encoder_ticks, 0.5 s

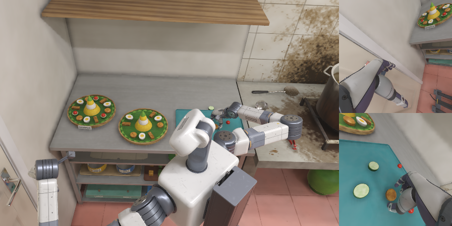R joints 85 120 -106 119 67 -36 24, 322 -564 35, 0 0 -100, 97 -26 0, 33, tips 15 14 124, 15 80 126, 6 43 74, -10 40 66, -21 39 60. L joints 42 68 -10 117 68 -96 29, 492 386 245, 0 0 -100, -100 0 0, 96, tips 15 12 123, 21 -106 124, 4 -106 125, -13 -107 122, -28 -104 102. Torso joints 630. Base. Camera -299 550 1268, 49 -54 -68, -72 -70 4
3011,3414,841,3399,2807,1643,2327,33,15,14,124,15,80,126,6,43,74,-10,40,66,-21,39,60,2526,2821,1933,3380,2825,957,2377,96,15,12,123,21,-106,124,4,-106,125,-13,-107,122,-28,-104,102,630,0,0,2048

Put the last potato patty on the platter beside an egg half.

3012,3403,810,3389,2775,1668,2351,33,15,14,124,15,81,126,6,43,74,-10,41,66,-22,40,59,2526,2821,1933,3380,2825,957,2377,96,15,12,123,21,-106,124,4,-106,125,-13,-107,122,-28,-104,102,630,0,0,2048
